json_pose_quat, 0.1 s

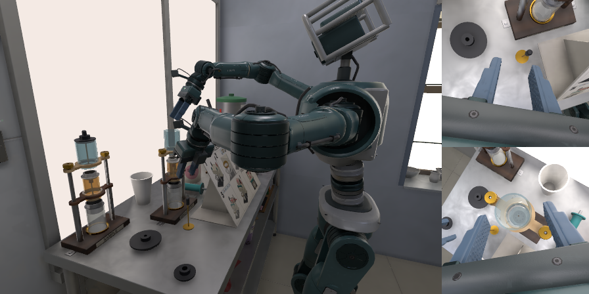R 591 77 387, 41 40 -82, 69 -72 0, 68. L 468 234 234, 43 -21 -88, -47 -88 -2, 36. Base. Camera 113 872 508, 34 -91 -26, -94 -35 0
{"right": {"position": [0.591, 0.077, 0.387], "rotation": [0.112, -0.885, -0.357, -0.277], "gripper": 0.068}, "left": {"position": [0.468, 0.234, 0.234], "rotation": [0.051, 0.939, -0.238, 0.244], "gripper": 0.036}, "base": [0.000, 0.000, 0.000]}

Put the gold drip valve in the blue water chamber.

{"right": {"position": [0.573, 0.032, 0.410], "rotation": [0.099, -0.900, -0.318, -0.282]}, "left": {"position": [0.479, 0.207, 0.195], "rotation": [0.070, 0.920, -0.315, 0.221]}}
